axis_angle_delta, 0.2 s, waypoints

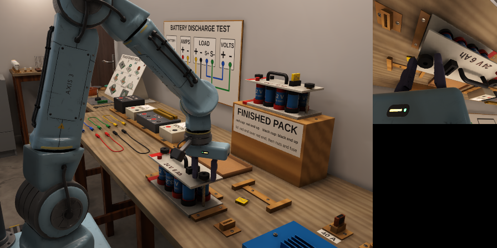R 404 -23 102, 0 0 -100, -63 78 0, 36. Camera -21 -648 467, 51 81 -29, 85 -53 0

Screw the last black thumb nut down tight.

position: -0.4 -0.5 0.0; rotation: 0.00 0.00 1.00 24.5
